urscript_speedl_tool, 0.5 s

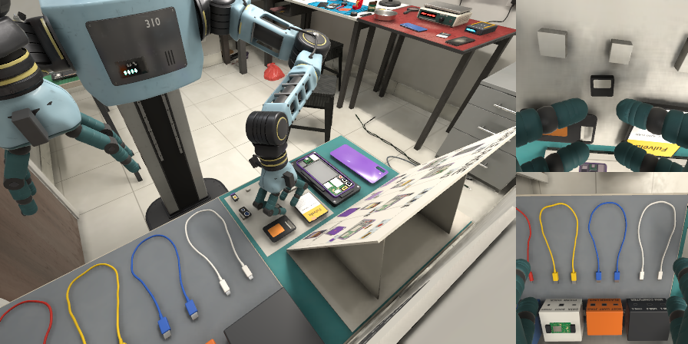R -256 250 245, 0 100 0, 83 0 56, 112, tips 19 -66 131, 19 66 131, -19 66 131, -19 -66 131. L 49 513 375, 18 96 -20, 76 0 65, 18, tips 19 17 109, 19 -17 109, -19 -17 109, -19 17 109. Base. Camera 1297, -2 71 70, 100 3 0

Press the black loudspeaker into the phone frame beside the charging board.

speedl(in_tool([0.000, 0.000, 0.000, 0.00, 0.00, 0.00]), a=5) # right
rq_move(0) # right
set_thumb([0.000, 0.000, 0.000]) # right
set_index([0.000, 0.000, 0.000]) # right
set_middle([0.000, 0.000, 0.000]) # right
set_ring([0.000, 0.000, 0.000]) # right
speedl(in_tool([0.004, 0.000, 0.017, 0.00, 0.00, 0.00]), a=5) # left
rq_move(212) # left
set_thumb([0.000, 0.000, 0.000]) # left
set_index([0.000, 0.000, 0.000]) # left
set_middle([0.000, 0.000, 0.000]) # left
set_ring([0.000, 0.000, 0.000]) # left
set_base([0.000, 0.000, 0.000])
